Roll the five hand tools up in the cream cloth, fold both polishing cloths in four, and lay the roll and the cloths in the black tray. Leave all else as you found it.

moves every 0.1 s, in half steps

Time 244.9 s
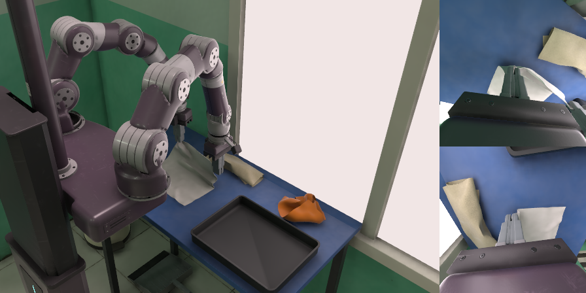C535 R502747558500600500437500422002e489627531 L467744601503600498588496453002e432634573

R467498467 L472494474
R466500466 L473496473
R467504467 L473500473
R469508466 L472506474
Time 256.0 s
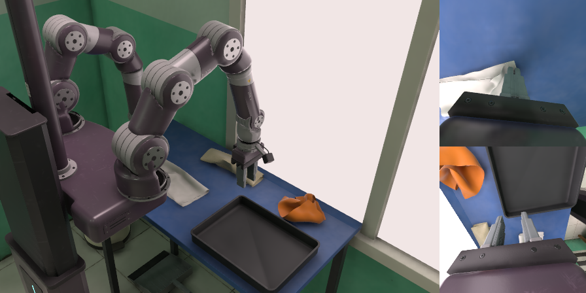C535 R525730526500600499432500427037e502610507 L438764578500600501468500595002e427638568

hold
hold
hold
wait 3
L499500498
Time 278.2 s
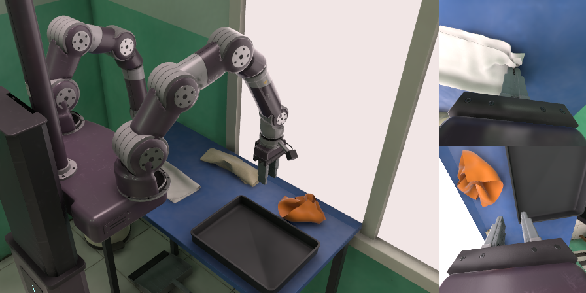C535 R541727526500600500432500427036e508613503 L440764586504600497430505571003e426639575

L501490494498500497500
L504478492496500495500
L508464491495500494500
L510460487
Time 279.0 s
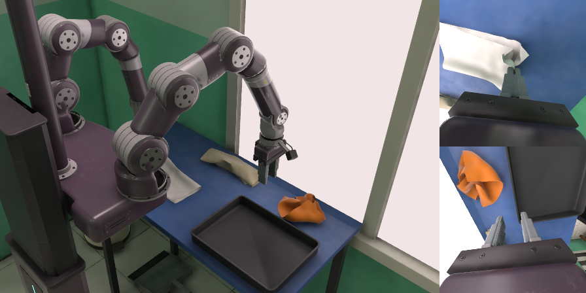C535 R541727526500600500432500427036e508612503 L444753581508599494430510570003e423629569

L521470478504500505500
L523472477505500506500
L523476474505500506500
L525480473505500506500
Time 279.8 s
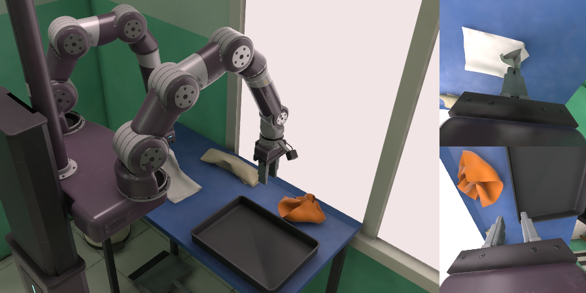C535 R541727526500600500432500427036e508612503 L454743571498600502430497571003e439619559

R497498500 L525498473509498508500
L523500472510498510500
L523506472510500513500
L525510473509500511500
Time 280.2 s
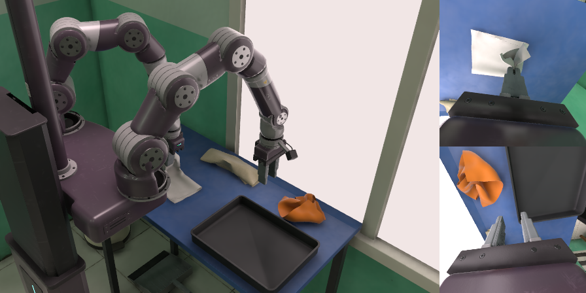C535 R541727526500600500432500427036e508612503 L460743565489599510430485570003e443622550

L525512473510500510500
L523514474511500511500
L518514478510500510500
L512510483506502508500
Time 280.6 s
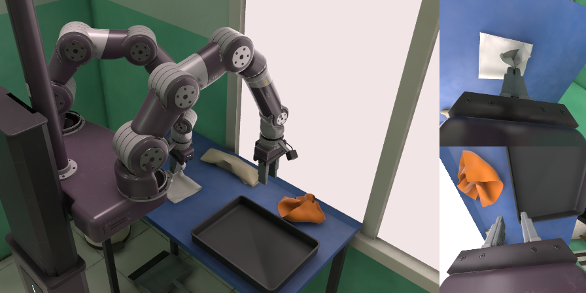C535 R541727526500600500432500427036e508612503 L466746559480596518432473568003e449628543

L509504488504502505500
L503502495
hold
hold
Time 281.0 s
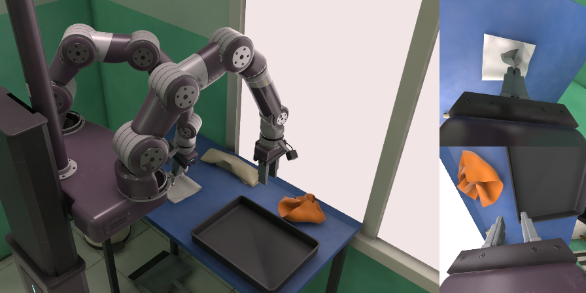C535 R541727526500600500432500427036e508612503 L468748557478595521433470568003e451630541

L496498501
hold
hold
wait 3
L499502498503498500500
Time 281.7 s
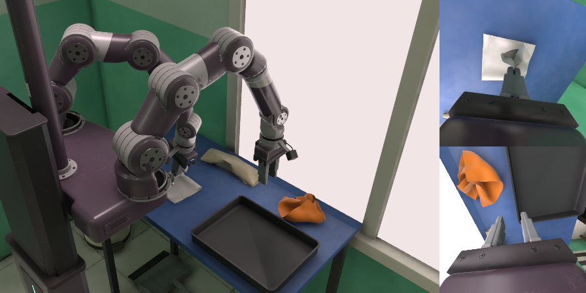C535 R541727526500600500432500427036e508612503 L467748557478595521433470567003e451630541

L500504497505498503500
L505510493507498505500
L510514490508496507500
L511518489511496507500
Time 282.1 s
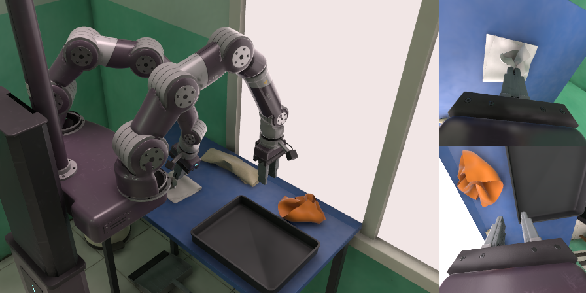C535 R541727526500600500432500427036e508612503 L469750555473593525433463564003e453634539

L511518489511496507500
L509520488511496507500
L509520488511496507500
L508522491508496507500
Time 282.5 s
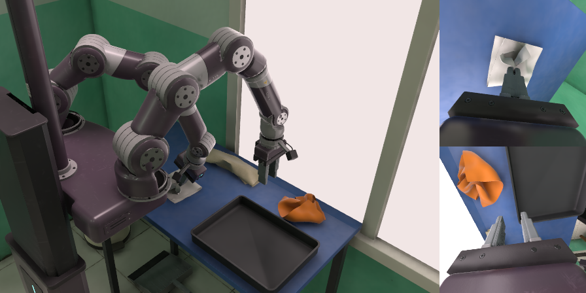C535 R541727526500600500432500427036e508612503 L472755553466589532433454558003e457642535

L508522491507496505500
L507522492508498504500
L507520492508498504500
L503516495505498503500
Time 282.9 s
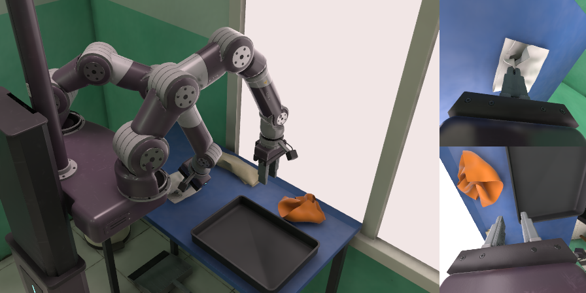C535 R541727526500600500432500427036e508612503 L474760552463586535434449555003e460651532

L500510497504498502500e512518496
Le509508498
L497500500500500500500
hold
hold
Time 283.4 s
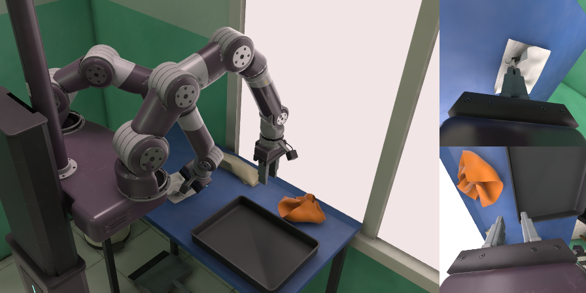C535 R541727526500600500432500427036e508612503 L474761551461585536434447553003e461653531

L496496501500500500510
L494494502500500500516
L496490501
L497488500
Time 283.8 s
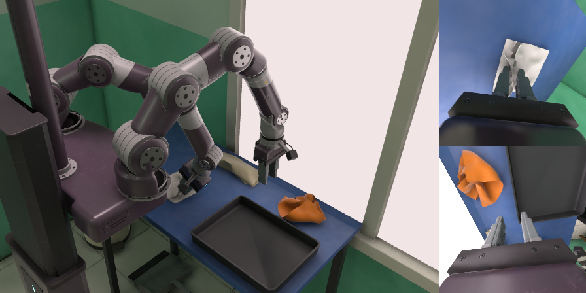C535 R541727526500600500432500427036e508612503 L474760551461585536434447553019e461651531

L502486496
Re500502500 L505486493e509490495
L508486491e509492495
L507488489500500500503e506496495
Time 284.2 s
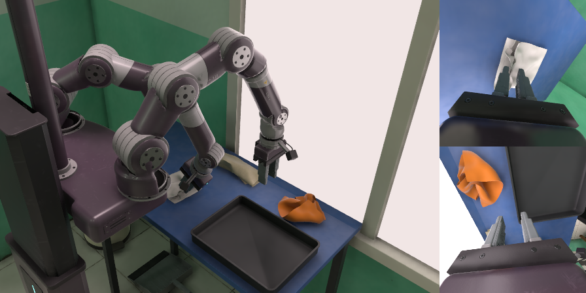C535 R541727526500600500432500427036e508613503 L475757550461585536434447553019e462649530

Re500500500 L507486489e505494493
L507486489
L508486491
L508486491
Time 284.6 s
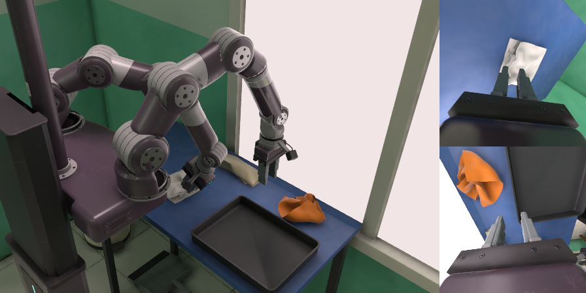C535 R541727526500600500432500427036e508612503 L477755548461585536434447553022e462648529

Re500502500 L508486491e508492494
Re499502498 L508486491e513490495
Re499502498 L508486491e513490495
Re499502498 L508486491500500500503e513490495
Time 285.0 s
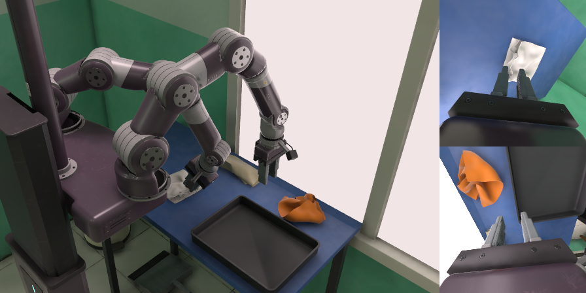C535 R541727526500600500432500427036e508613503 L480752546461585536434447553022e464645528

Re499502498 L507486492e513490495
L505488493
L503492495
L502494496
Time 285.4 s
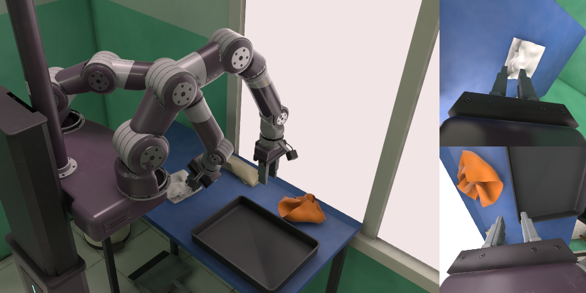C535 R541727526500600500432500427036e508613503 L482750544461585536434447553025e466643527

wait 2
L497498500
hold
L496496501
R500498503499496498500 L494490505498500497500
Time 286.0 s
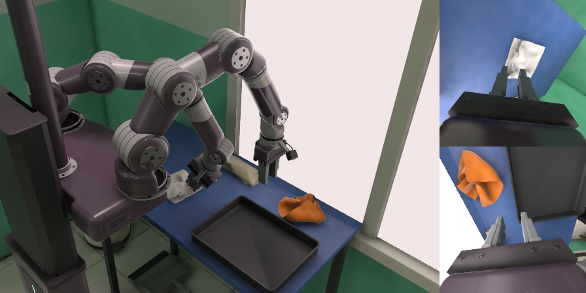C535 R541727526500600500432500427036e508613503 L482749544461585536434447553025e466643527

R502500506499494498500 L489480509492502493500
R507502512500490500500 L478462517487504490500
R511504517500484500500 L470446526485506487504
R512504519500482500500 L463440531482506484500
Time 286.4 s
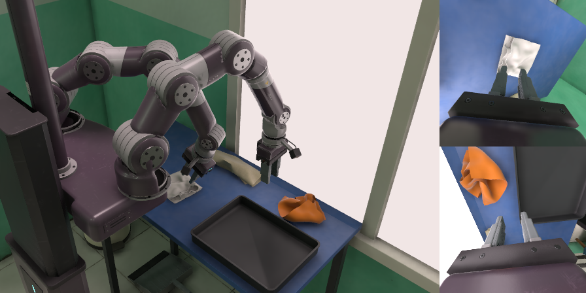C535 R543728529500600500438500422036e509615505 L478742548469590530432457559029e462630531

R514504517502482499500 L459442535480508485500
R515506519502482499500 L453452544482514486500
R515506519502482499500 L450464549483518488500
R515506519499482498500 L448472553484520490500
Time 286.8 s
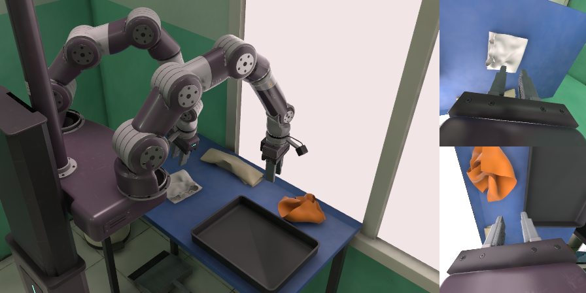C535 R546729532500600500448500415036e511619507 L470733555480596520434472569029e451613542

R515504519499482498500 L446474555484520490504
R515504519502482499500 L445474556486520488500
R514508517502482499500 L445474556486520488503
R512510516500482500500 L445474553486518488500
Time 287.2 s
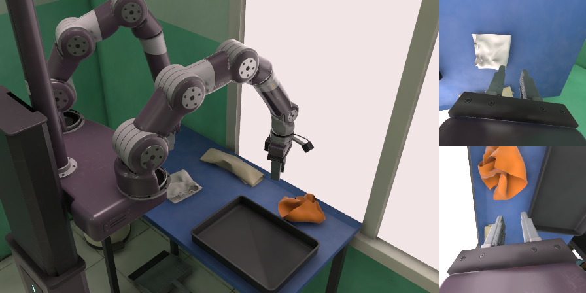C535 R550731537500600500462500408036e512623509 L457727569493599509445489583034e440604555

R512512516500482500500 L445476553487518490500
R516518518499482498500 L443478554488522491500
R518524519499482498500 L441482554492526493503
R518528519499482498500 L438486554493528495500
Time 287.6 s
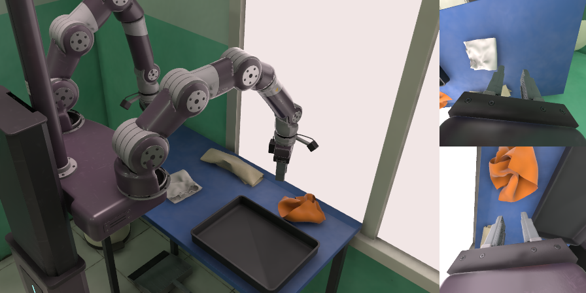C535 R554735541500600499475499403036e515629512 L445722581502600500459501591037e428598567

R516532518497482500500 L437490552496530495500
R516534518497482500500 L437490552498530497500
R515534516499482498500 L437492552498530497503
R515532516499482498500 L437492549498530497500
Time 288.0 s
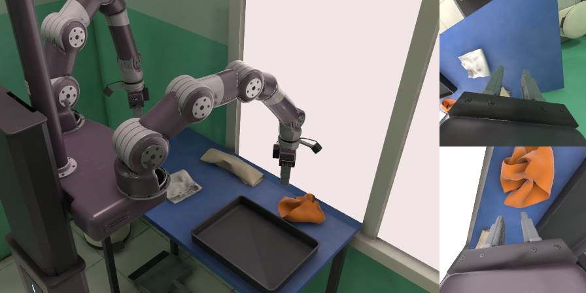C535 R558743545500600496489496401036e517640515 L432720593505600496480505598040e415597575

R514530515499484498500 L442492546500526497500
R510522510500488500500 L456494534500520497500
R507514505500492500500 L472496519500514500500
R504506502 L486498508
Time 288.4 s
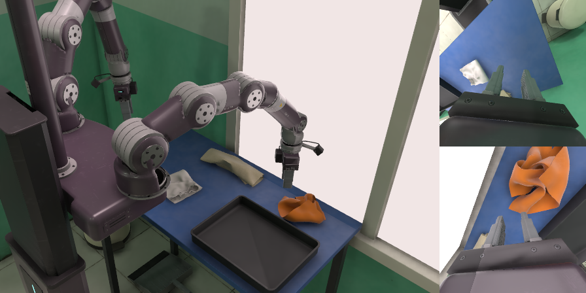C535 R560748548500600495498495400036e518648516 L423719601507600494496506600040e407597578

hold
hold
L500498497500500500500
hold
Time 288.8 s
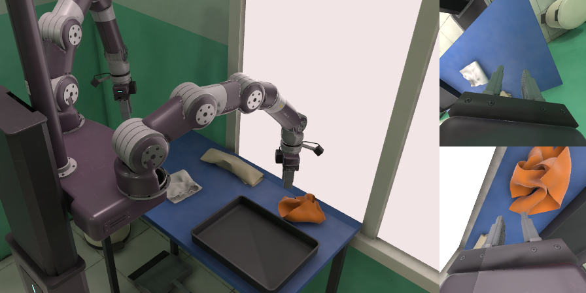C535 R561748548500600495498495400036e518648517 L422719601507600494497506600040e407597579

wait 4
L500500497
hold
hold
hold
R499502498 L499498498
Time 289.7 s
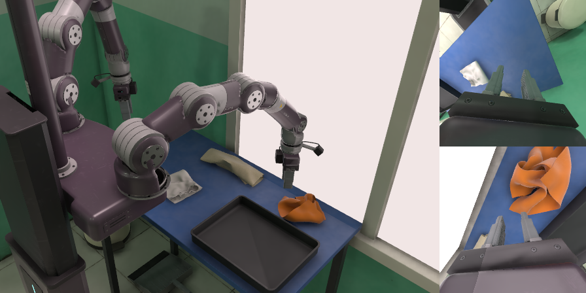C535 R561749548500600495498495400036e518648517 L423719601507600494497506600040e408598579

R499510498
R499520498
R499530498
R499534498
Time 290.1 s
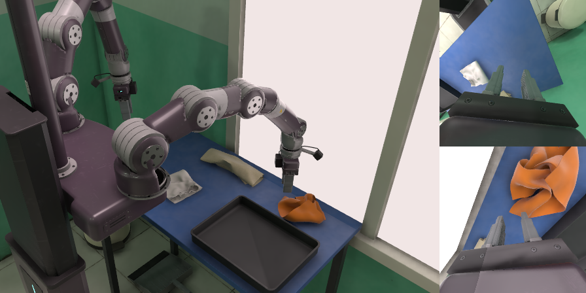C535 R561754548500600495498495400036e519652517 L423719601507600494497506600040e408598579

R499536498
R499534498
R499532498
R499522498
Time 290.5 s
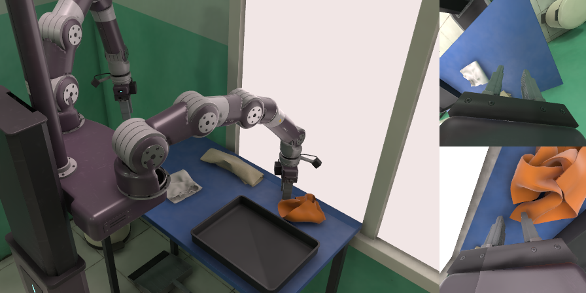C535 R561762548500600495498495400036e519660517 L423719601507600494497506600040e407598579

R499514498
hold
hold
hold
hold
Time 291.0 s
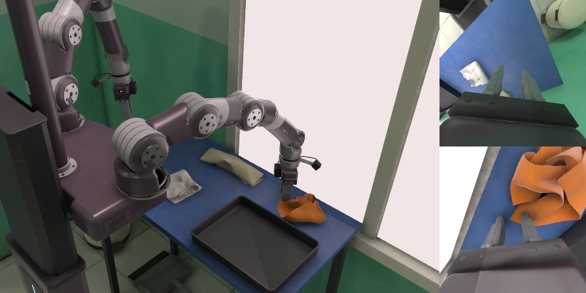C535 R561763548500600495498495400036e519662517 L423719601507600494497506600040e408598579

R499502498
R499504498
R498504497
R498504497
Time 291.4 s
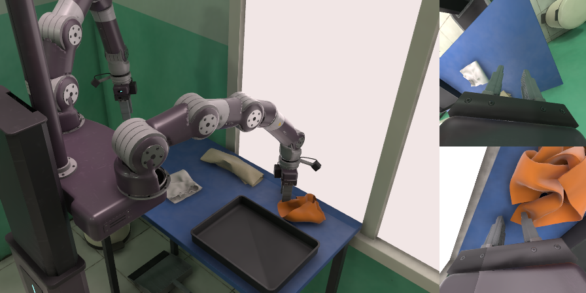C535 R561764548500600496498496400036e519662517 L423719601507600494497506600040e408598579

R498506497
hold
hold
R498504497498500501495
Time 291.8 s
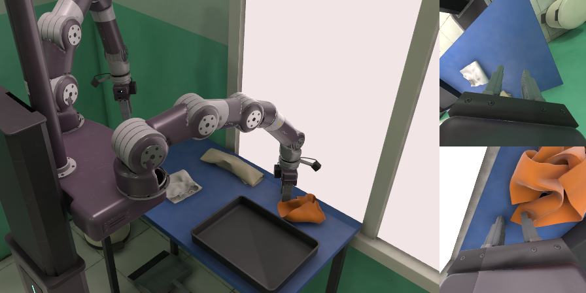C535 R561764548500600496498496400036e519663517 L422719601507600494497506600040e408598579

R498504494
R498504491500500500495
R497504490
R497502490498500501495
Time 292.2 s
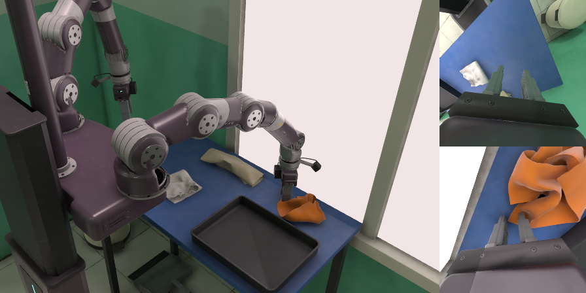C535 R561764547500600496499496400021e519662517 L422719601507600494497506600040e408598579

R497504490
R498504491500500500491
R499504488
R497504490500502500497
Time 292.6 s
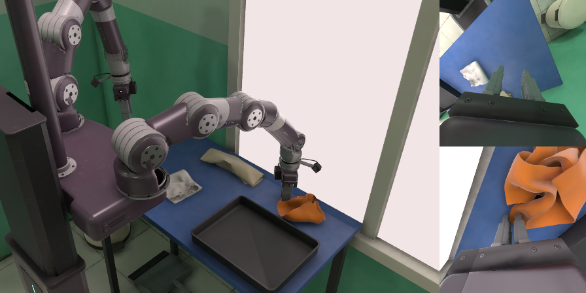C535 R561764546500600496498496400008e519661516 L422719601507600494497506600040e408598579

R497504490
R498504491498500501497
R497504490
R497504490
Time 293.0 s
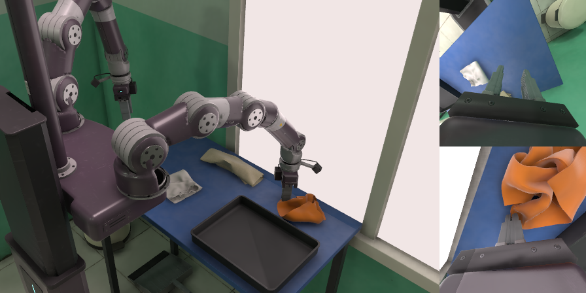C535 R561764545500600495498495400002e520661516 L422719601507600494497506600040e408598579

R497504490
R497504490
hold
hold
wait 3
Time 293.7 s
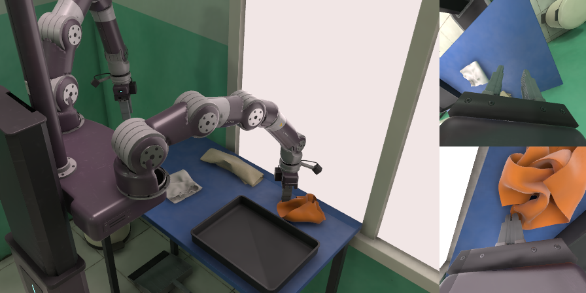C535 R561764544500600495498495400002e520660515 L422719601507600494497506600040e408598579

R498494494502502499500
R498480491504502499500
R503456490508504497500
R503436488509508495500
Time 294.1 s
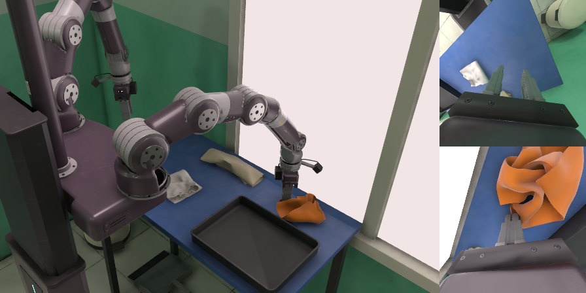C535 R561759543501600499496499400002e520653514 L423719601507600494497506600040e408598579

R502426486511510494500
R502424486511508494500
R503422488511508494500
R503422488511510494500
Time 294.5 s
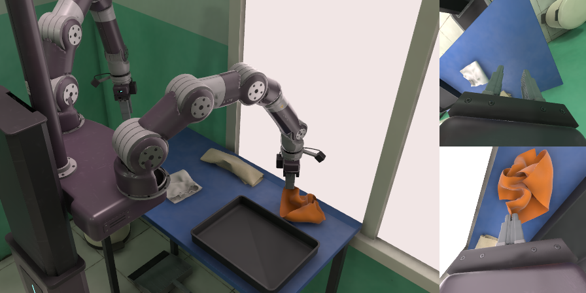C535 R562743540507600507490507401002e519636509 L423719601507600494497506600040e408598579

R500424487512510496500
R499424488510512497500
R496422488512514499500
R494422489514514499500
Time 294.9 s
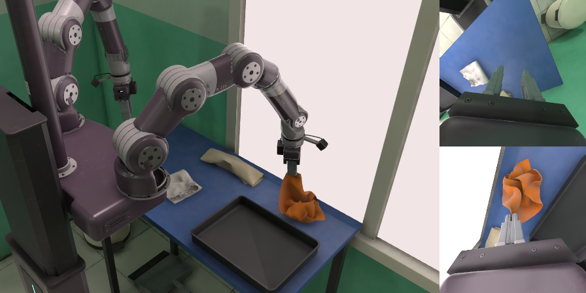C535 R562727537511598515481517403002e514621503 L423719601507600494497506600040e408598579

R494422489514514499500
R494422489513516500500
R495422491514516502500
R494422492516516500500
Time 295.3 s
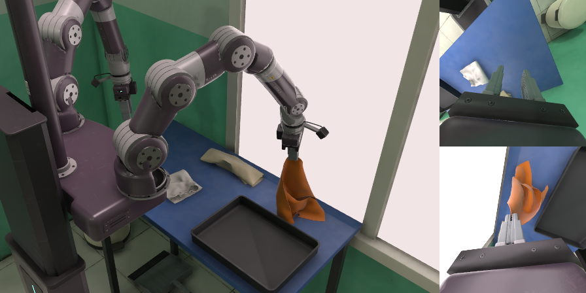C535 R560711535514596524471527408002e508608496 L423719601507600494497506600040e408598579

R488422494514516499500
R482424499516516500500
R472426507515516506500
R466430511515518509500
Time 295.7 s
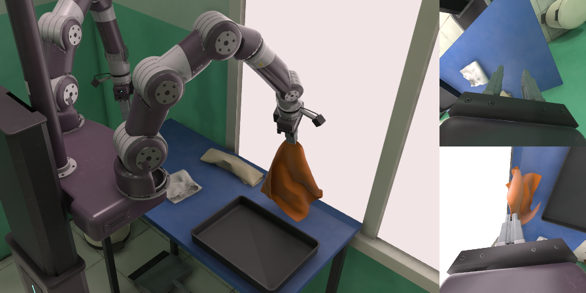C535 R557695535517593533459537416002e499598490 L423719601507600494497506600040e408598579

R460434516515518509500
R455436520515518509500
R453438521515518509500
R450442524516518510500
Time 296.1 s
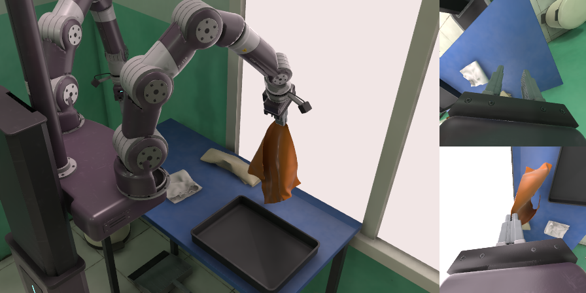C535 R549683539517590539448542426002e489590486 L423719601507600494497506600040e408598579

R445450528511514511500
R441462531510512513500
R436476538507506512500
R432486540504502512500
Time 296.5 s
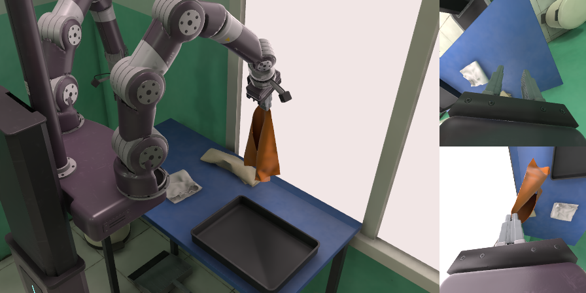C535 R537674545515588545437543436002e480586485 L423719601507600494497506600040e408598579

R430492540503502513500
R430496540503502513500
R430496540504502512500
R431494541504500512500
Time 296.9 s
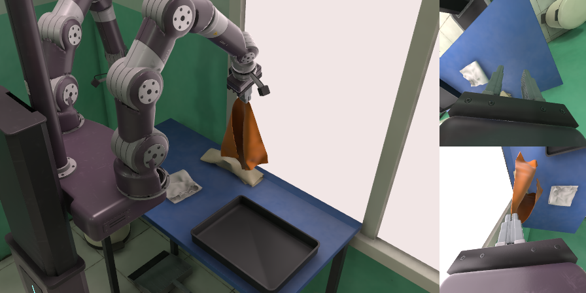C535 R520672555507588547432539438002e475585486 L423719601507600494497506600040e408598579

R431496541503500513500
R431496539503502513500
R431496539504502512500
R431496541504500512500
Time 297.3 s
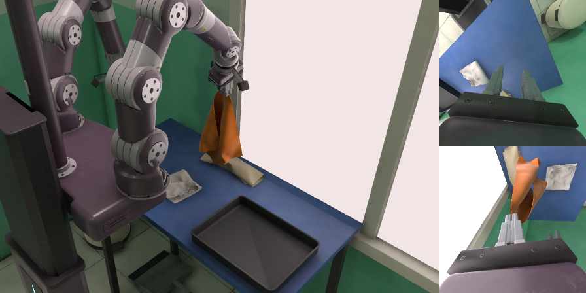C535 R508672562502588548428534440002e472584488 L423719601507600494497506600040e408598579

R431498541503500510500
R432498543503498510500
R432498543503498510500
R434498542502498509500
